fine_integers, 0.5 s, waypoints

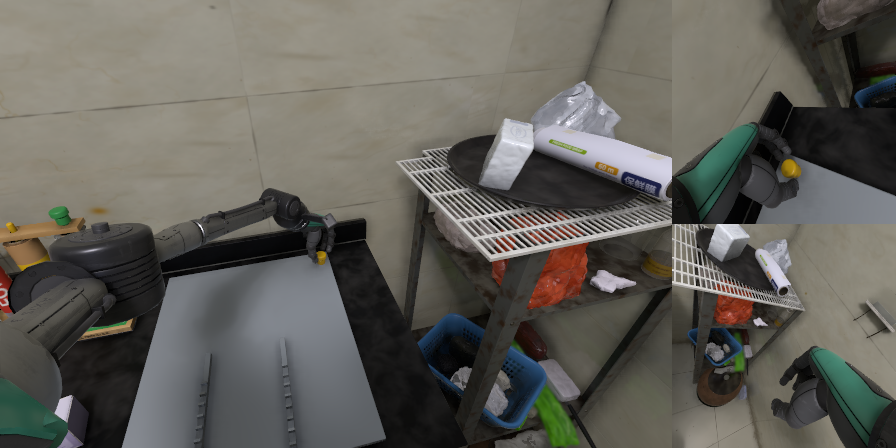R 395 -301 1131, 0 0 -100, 99 -14 0, 11, tips 14 28 124, 15 65 125, 7 44 74, -10 41 66, -22 39 60. L 678 365 835, 0 0 -100, -100 7 0, 35, tips 15 -22 124, 24 -72 125, 6 -72 125, -10 -41 66, -21 -39 60. Base. Head 25 30. Camera 119 39 1359, 74 37 -56, 43 -90 -4
39497,-30063,113096,-23732,-20583,-45,1130,1444,2806,12391,1502,6500,12525,664,4373,7365,-983,4063,6610,-2156,3865,5988,67817,36517,83466,21459,-22916,55,3543,1496,-2169,12422,2422,-7221,12546,619,-7202,12507,-1000,-4069,6553,-2123,-3923,5956,0,0,0,4414,5236

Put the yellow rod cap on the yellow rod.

39478,-30012,113083,-23804,-20496,-106,1213,1381,2768,12392,1489,6494,12585,656,4410,7321,-986,4055,6539,-2136,3862,5994,67803,36637,83314,21481,-22922,50,2204,1496,-2719,12422,2322,-6621,12546,619,-6702,12507,-1004,-4065,6470,-2170,-3946,5934,-31,40,0,4417,5236
